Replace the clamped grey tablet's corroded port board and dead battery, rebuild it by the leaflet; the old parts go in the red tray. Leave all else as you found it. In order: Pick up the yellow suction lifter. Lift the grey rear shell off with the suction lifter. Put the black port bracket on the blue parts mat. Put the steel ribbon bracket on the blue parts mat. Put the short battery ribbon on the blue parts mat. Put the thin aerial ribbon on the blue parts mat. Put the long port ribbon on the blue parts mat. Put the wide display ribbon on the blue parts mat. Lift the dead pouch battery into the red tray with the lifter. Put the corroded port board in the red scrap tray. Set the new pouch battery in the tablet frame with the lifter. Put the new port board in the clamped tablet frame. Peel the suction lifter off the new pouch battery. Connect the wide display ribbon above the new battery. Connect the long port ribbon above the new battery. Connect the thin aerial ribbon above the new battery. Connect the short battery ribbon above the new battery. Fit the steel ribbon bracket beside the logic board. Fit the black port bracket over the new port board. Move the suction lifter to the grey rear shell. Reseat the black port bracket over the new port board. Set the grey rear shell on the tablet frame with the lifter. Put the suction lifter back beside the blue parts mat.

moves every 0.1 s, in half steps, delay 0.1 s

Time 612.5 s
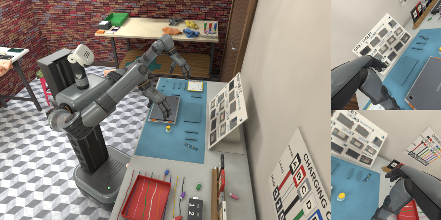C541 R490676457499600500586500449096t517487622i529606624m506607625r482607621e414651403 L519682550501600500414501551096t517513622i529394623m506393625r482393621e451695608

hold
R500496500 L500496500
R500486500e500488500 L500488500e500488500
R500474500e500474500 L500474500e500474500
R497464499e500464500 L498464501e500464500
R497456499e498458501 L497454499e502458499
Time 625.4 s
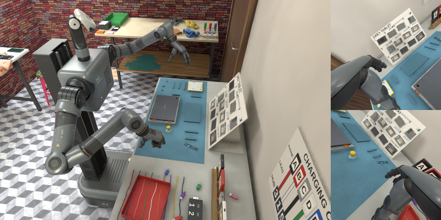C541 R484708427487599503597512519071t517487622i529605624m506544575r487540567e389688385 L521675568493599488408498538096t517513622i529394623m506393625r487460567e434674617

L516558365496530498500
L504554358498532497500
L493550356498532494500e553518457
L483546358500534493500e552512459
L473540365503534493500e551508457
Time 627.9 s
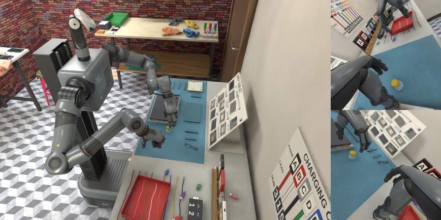C541 R484708427487599503597512519046t517501623i527583617m506544575r487540567e389689385 L504719482501600500462501592072t517498624i527411625m506409625r487460567e464681589

Rt500512486i499489492 Lt500488500i499512500m500512500
Rt500512487i499489497 Lt500489500i500505500m500506500
Rt500511491i499494499 Lt500491500i500505500m500505500
Rt500511496i500495499 Lt500498500m500504500
Rt500506499i500497500 Lt500498500m500503500
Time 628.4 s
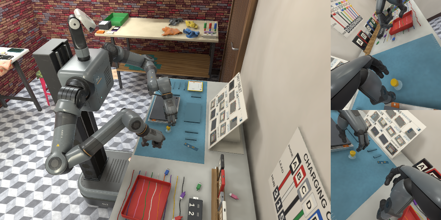C541 R484708427487599503597512519021t517519608i526569609m506544575r487540567e389689385 L504719482501600500462501592047t517485624i526422625m506421625r487460567e464681589

Lt500496499i500504499m500503499r500500499
Rt500501500 Lt501486498i499508499m500507499r500500497
Rt500502500i500499500 Lt500499500i500499500m500500501r500499500
Rt500503500 Li500497501m500498501r500500501
Rt500500499i500498500 L499502498
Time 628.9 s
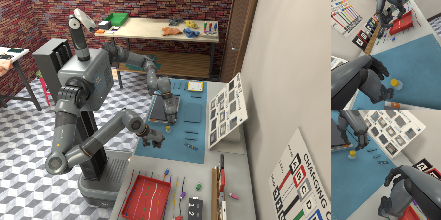C541 R484708427487599503597512519015t517524608i526567609m506544575r487540567e389689385 L504719482501600500462501592039t517480623i526425625m506425625r487459566e464681589

Rt500505498i499494497m500500497r500500498 L498518489500502500500
Rt500501500i500499500m500500499r500500499 L496536479
Rt501505499i500496498m500500498r500500498 L496542483
Rt500500501i500504502m500500501r500500501 L498538494
Rt500499501 L500524500
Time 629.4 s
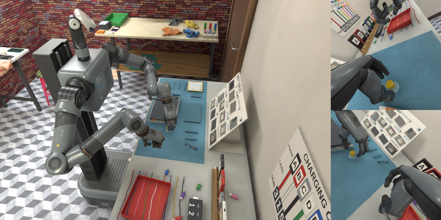C541 R484709427487599503597512519009t518528607i525563607m506544573r487540565e389689385 L503727479501600500463500593044t517483624i526423625m506423625r487460567e463685586

hold
Rm500500501 L500500500
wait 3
Lt500494500i499506500m500506500
hold
Li499507500m500506500
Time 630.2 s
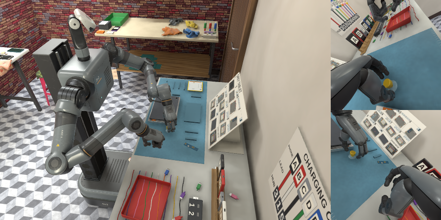C541 R484708427487599503597512519013t518526608i526566609m506544575r487540567e389689385 L503728479501600500462501593039t517480624i526426625m506425625r487460567e463686586

Lt500495500i499507500m500506500
Lt500496500i499507500m500506500
Lt500496500i499507500m500506500
Lt500496500i499507500m500506500
Lt500496500i499507500m500506500
